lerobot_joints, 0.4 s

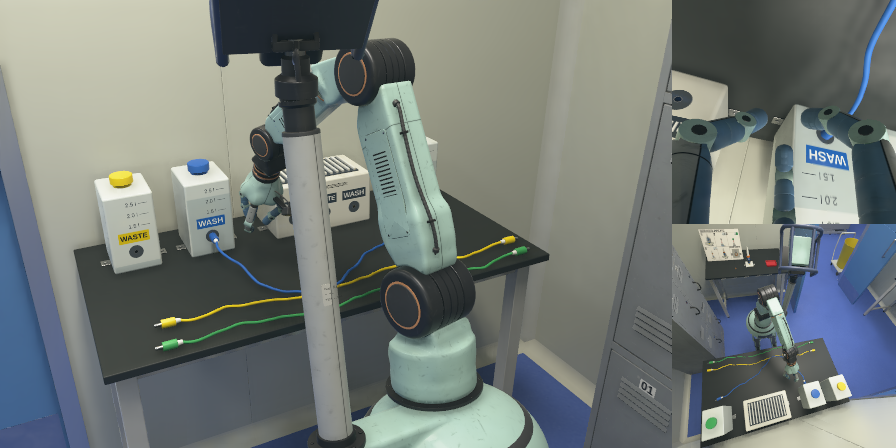R joints -14 7 109 -11 26 -57, 518 113 895, 44 7 -90, 16 98 15, 35, tips 0 -26 147, 22 13 146, -22 13 147. Torso joints 117. Base. Camera -784 523 1521, 82 -39 -43, -43 -90 -1
{"j1.pos": -13.7, "j2.pos": 7.0, "j3.pos": 109.4, "j4.pos": -11.1, "j5.pos": 25.8, "j6.pos": -57.5, "grip.pos": 25, "thumb_x.pos": 0.0, "thumb_y.pos": -25.5, "thumb_z.pos": 146.7, "index_x.pos": 22.3, "index_y.pos": 13.0, "index_z.pos": 146.5, "middle_x.pos": -22.3, "middle_y.pos": 13.1, "middle_z.pos": 146.8, "t1.pos": 117.2, "forward.pos": 0.0, "left.pos": 0.0, "turn_left.pos": 0.0}

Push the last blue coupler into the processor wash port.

{"j1.pos": -5.5, "j2.pos": 4.7, "j3.pos": 112.3, "j4.pos": -16.3, "j5.pos": 25.9, "j6.pos": -43.6, "grip.pos": 25, "thumb_x.pos": 0.0, "thumb_y.pos": -24.8, "thumb_z.pos": 146.7, "index_x.pos": 22.0, "index_y.pos": 12.9, "index_z.pos": 146.4, "middle_x.pos": -22.0, "middle_y.pos": 13.0, "middle_z.pos": 146.7, "t1.pos": 117.2, "forward.pos": -0.1, "left.pos": 0.0, "turn_left.pos": 0.0}
